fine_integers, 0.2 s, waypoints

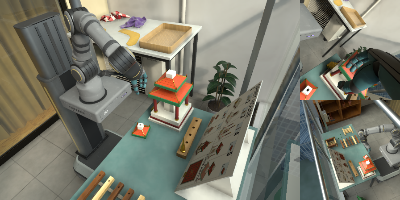R 404 -24 246, 0 0 -100, -18 98 0, 34, tips 13 16 104, 18 63 105, 3 63 105. Camera 784 -498 708, -44 62 -66, 85 52 -8
40411,-2401,24602,-2830,31255,43,3393,1273,1628,10443,1810,6266,10536,343,6295,10503

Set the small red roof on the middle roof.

39458,-4409,18521,-3258,31204,42,3391,1265,1676,10412,1775,6310,10534,341,6285,10507
